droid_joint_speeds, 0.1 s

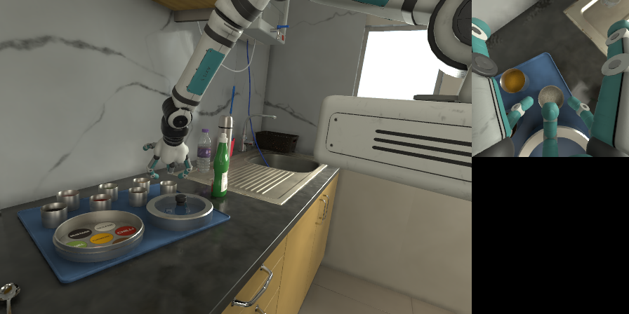R joints -9 61 83 109 -18 62, 776 34 937, 50 -23 -84, -86 -26 -44, 104, tips 0 -118 127, 112 -36 130, 24 33 147, 12 -17 93, -39 -12 146. Torso joints 854. Base. Camera 7 502 1204, 68 -70 -22, -70 -71 9

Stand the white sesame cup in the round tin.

[0.00, 0.00, 0.01, -0.02, 0.00, 0.02, 0.34, 0.000, 0.000, 0.000, 0.000, 0.000, 0.000, 0.000, 0.000, 0.000, 0.000, 0.000, 0.000, 0.000, 0.000, 0.000, 0.000, 0.000, 0.000, 0.00]
